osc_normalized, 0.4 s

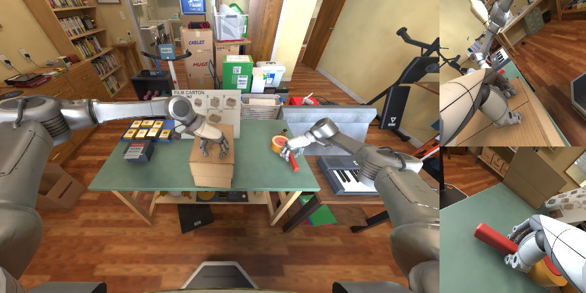R 672 -395 822, 0 0 -100, 1 100 0, 15, tips 15 30 134, 30 60 134, 6 62 135, -11 63 132. L 534 24 1009, 0 0 -100, 3 100 0, 42, tips 14 -23 134, 25 -81 135, 6 -82 135, -12 -84 131. Base. Head 0 46. Camera 136 -2 1467, 70 0 -72, 0 -100 0

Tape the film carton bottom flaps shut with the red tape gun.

[-0.016, 0.069, 0.054, 0.011, 0.069, -0.059, 0.98, 0.000, 0.000, 0.000, 0.000, 0.000, 0.000, 0.000, 0.000, 0.000, 0.000, -0.006, 0.000, 0.000, 0.000, 0.000, 0.000, 0.000, 0.000, 0.09, 0.000, 0.000, 0.000, 0.000, 0.000, 0.000, 0.000, 0.000, 0.000, 0.000, 0.000, 0.000, 0.000, 0.000, 0.000, 0.000, 0.000]
